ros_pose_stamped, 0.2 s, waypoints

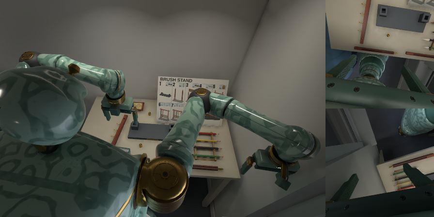R 211 -566 304, 0 0 -100, 0 100 0, 110. L 348 -17 317, 0 0 -100, 0 -100 0, 110. Base. Camera -71 -253 893, 66 10 -74, 16 -99 2
right_pose: {position: {x: 0.2106, y: -0.5662, z: 0.3041}, orientation: {x: 0.000, y: -1.000, z: 0.001, w: 0.000}}
right_gripper: {position: 0.1100}
left_pose: {position: {x: 0.3481, y: -0.0172, z: 0.3172}, orientation: {x: -1.000, y: 0.000, z: 0.000, w: 0.000}}
left_gripper: {position: 0.1100}
base: {forward: 0.0000, left: 0.0000, turn_left: 0.000}

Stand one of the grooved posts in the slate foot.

left_gripper: {position: 0.0700}
